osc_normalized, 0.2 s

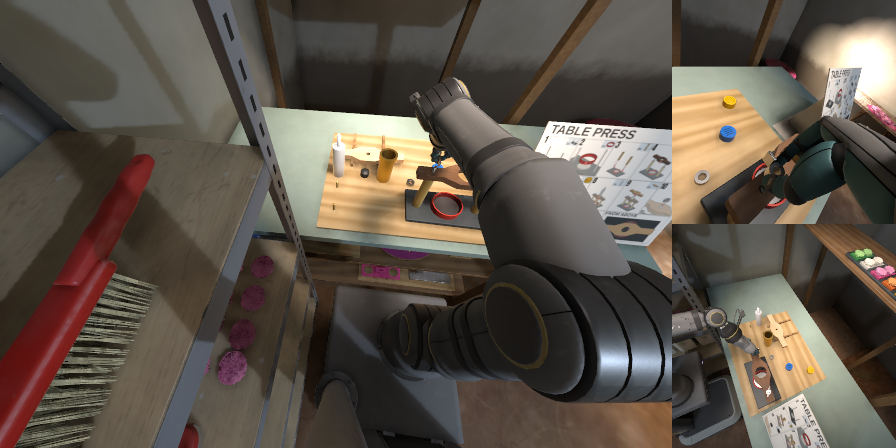R 450 -32 1008, 24 10 -97, 34 -94 -1, 5, tips 15 27 104, 14 51 105, 5 38 53. Base. Camera 6 167 1393, 51 6 -86, 12 -99 0

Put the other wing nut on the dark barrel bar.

[-0.010, 0.001, -0.027, -0.030, 0.010, 0.000, 1.00, 0.000, 0.000, 0.000, 0.000, 0.000, 0.000, 0.000, 0.000, 0.000, 0.000, 0.000, 0.000]
